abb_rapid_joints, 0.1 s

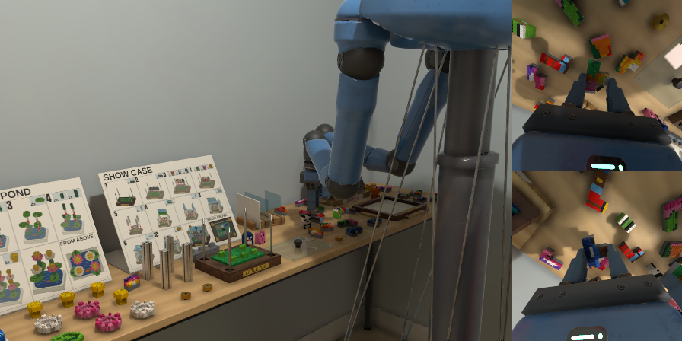R joints -3 15 94 0 -108 -59, 520 -190 85, 0 0 -100, -88 47 0, 39. L joints -35 12 98 0 -109 61, 430 -24 87, 1 0 -100, -45 89 0, 39. Torso joints 661. Base. Camera -763 1393 603, 71 -68 -21, -69 -72 0
T_ROB_R: MoveAbsJ [-3.3,14.7,93.8,0.1,-108.4,-58.6], vmax, fine, tool0;
T_ROB_R: g_MoveTo 38.7;
T_ROB_L: MoveAbsJ [-34.5,11.9,97.8,-0.1,-109.4,61.2], vmax, fine, tool0;
T_ROB_L: g_MoveTo 38.7;
Set_torso [661.0];
Set_base [0.0,0.0,0.0];

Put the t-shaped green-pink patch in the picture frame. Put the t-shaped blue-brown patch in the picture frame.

T_ROB_R: MoveAbsJ [-2.9,14.6,93.8,0.3,-108.3,-58.9], vmax, fine, tool0;
T_ROB_R: g_MoveTo 30.8;
T_ROB_L: MoveAbsJ [-34.9,12.2,97.5,-0.3,-109.4,61.5], vmax, fine, tool0;
T_ROB_L: g_MoveTo 30.8;
Set_base [-0.5,-8.2,0.0];
